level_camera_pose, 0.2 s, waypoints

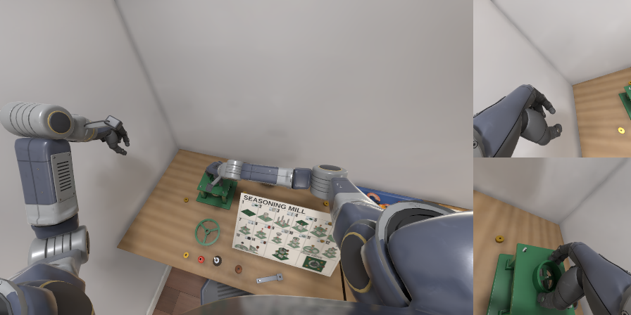R -105 682 397, -3 100 5, -71 -6 70, 61, tips 15 8 124, 24 84 125, 6 84 126, -10 43 56, -22 41 51. L -377 400 356, -2 100 1, 14 1 -99, 12, tips 15 -28 124, 15 -66 126, 6 -43 74, -10 -40 66, -21 -39 60. Base. Camera 821, 0 79 62, 100 0 0
R474670349497600505429494570061t500500500i500500500m500500500r500500500l500500500 L406600339498600501514501401012t500500500i500500500m500500500r500500500l500500500 B500500500

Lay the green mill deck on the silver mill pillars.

R474670349497600505429494570067t500497500i500504500m500504500r500499500 L406600339498600501514501401011i500500499
